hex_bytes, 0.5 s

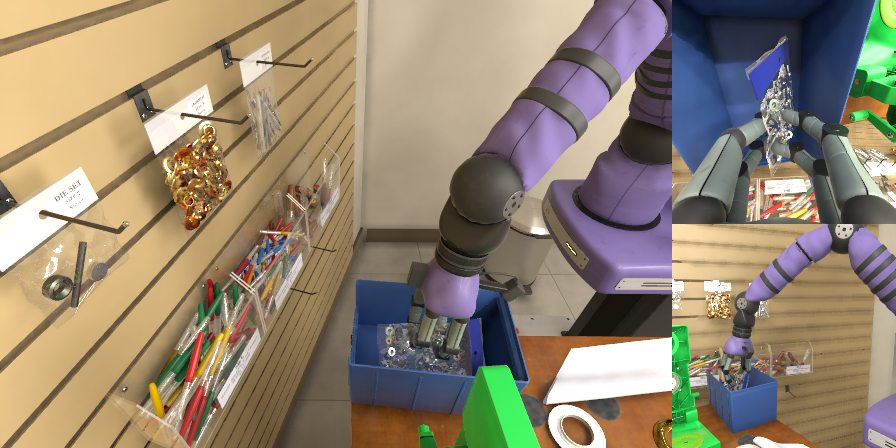R 122 491 293, -15 98 -16, -9 -17 -98, 0, tips 19 -11 150, 18 5 146, -18 -7 138, -18 -18 152. Camera 1399, -1 66 75, 100 2 0

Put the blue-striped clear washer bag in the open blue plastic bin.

83674E971800800800FFF800800800800800800800800800800800800
